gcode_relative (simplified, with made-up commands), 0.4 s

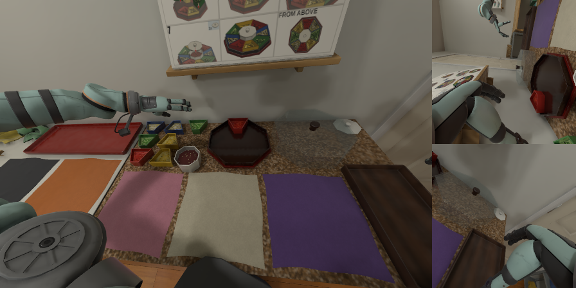R 480 -270 976, 0 0 -100, 100 0 0, 81, tips 13 -10 103, 18 89 104, 3 89 105. L 494 351 992, 68 -9 -73, -24 91 -34, 77, tips 12 6 104, 18 -84 105, 3 -84 106. Base. Head 26 36. Camera 198 38 1265, 57 35 -74, 42 -90 -11

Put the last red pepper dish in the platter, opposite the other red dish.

T1 G91 G1 X0.3 Y0.3 Z-0.1
T2 G91 G1 X-43.1 Y21.4 Z-51.8 A22.9 B4.2 C-38.7 S77.2
